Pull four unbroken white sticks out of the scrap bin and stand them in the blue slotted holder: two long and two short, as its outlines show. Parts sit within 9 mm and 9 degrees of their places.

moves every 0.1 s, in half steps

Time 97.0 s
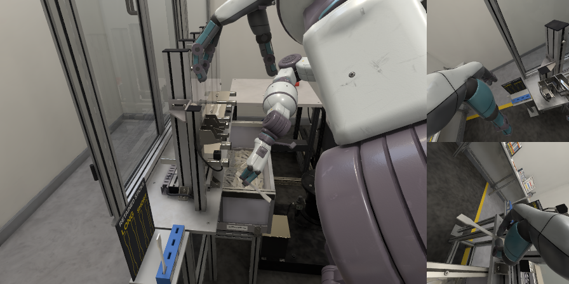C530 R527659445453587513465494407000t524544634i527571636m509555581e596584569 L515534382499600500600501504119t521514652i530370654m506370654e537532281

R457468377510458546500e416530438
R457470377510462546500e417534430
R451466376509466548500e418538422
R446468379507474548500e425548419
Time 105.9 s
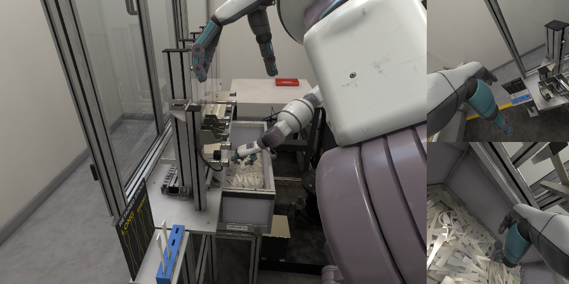C530 R536704541488595530401485508010t524537634i526580636m509554593e657605579 L515534382499600500600501504119t521514652i530370654m506370654e537532281

R514546597475558490500
R514546597479558493500
R513546595483560494500
R513546593487562494500e485518494
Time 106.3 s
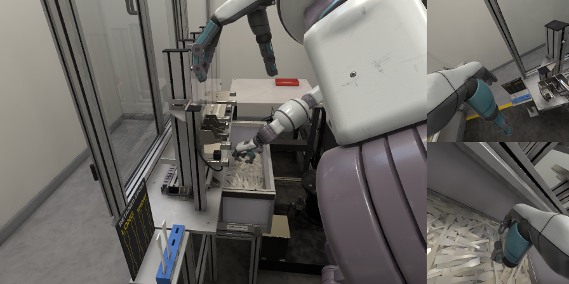C530 R540714560503599515413495549010t524537634i526580636m509554593e657607578 L515534383499600500600501504119t521514652i530370654m506370654e537531281

R511546592488562496500e479518493
R513544595492562497500e477524491
R511542591494560497500e475526488
R511540580498554498500e475526488
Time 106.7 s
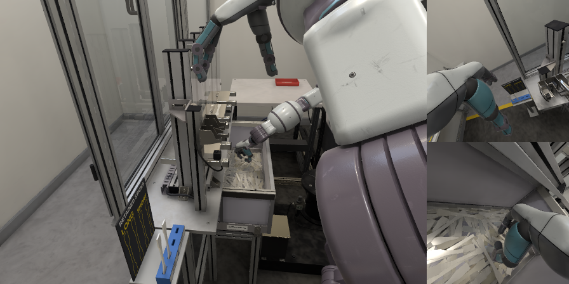C530 R543723579509599504442502581010t524537634i526580636m509554593e653611576 L515534382499600500600501504119t521514652i530370654m506370654e537532281

R508534570502548500500e475524488
R508528556504538501500
R506520543504530501500
R502514531504520501500
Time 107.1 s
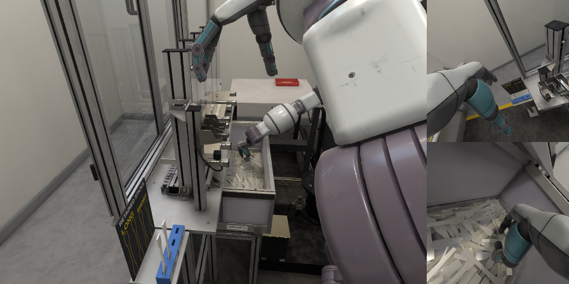C530 R545729591510600501468502595010t524537634i526580636m509554593e649616574 L514534383499600500600501504119t521514652i530370654m506370654e537532281

R503510523502514500500
R502508514502510500500
R501504508502506500500
R499502504
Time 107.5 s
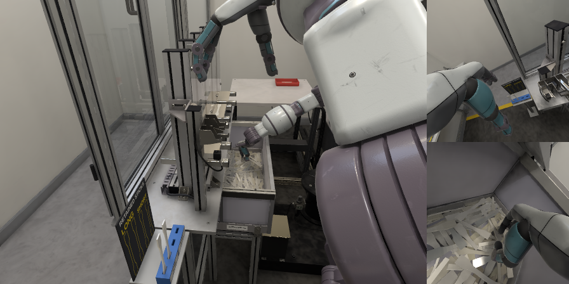C530 R546731594509600501475502597010t524537634i526580636m509554593e648617573 L515534383499600500600501504119t521514652i530370654m506370654e537532281

hold
hold
hold
R494504499
R488506498500502500500
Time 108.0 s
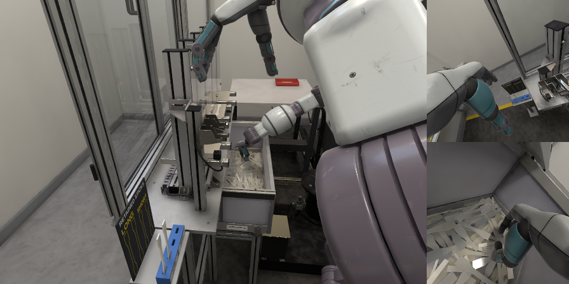C530 R545732594509600501475501597010t524537634i526580636m509554593e647618573 L515534382499600500600501504119t521514652i530370654m506370654e537532281

R474512496
R464516497500504500500
R456522494
R456524494e452520481
